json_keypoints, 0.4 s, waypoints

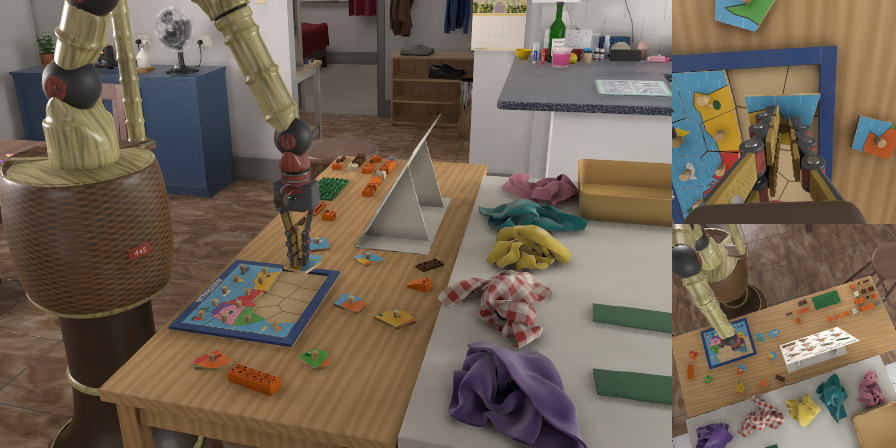R 526 205 79, 1 -1 -100, 93 36 1, 9. Base. Camera 1470 -808 725, -59 71 -38, 78 63 -3
{"arm": {"points": [524.4, 205.6, 198.9, 512.3, 199.7, 78.7, 539.3, 210.0, 79.0]}, "base": [0.0, 0.0, 0.000]}

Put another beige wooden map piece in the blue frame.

{"arm": {"points": [491.7, 215.9, 180.9, 482.1, 211.8, 60.9, 500.7, 219.6, 60.8]}, "base": [0.2, -0.5, 0.000]}
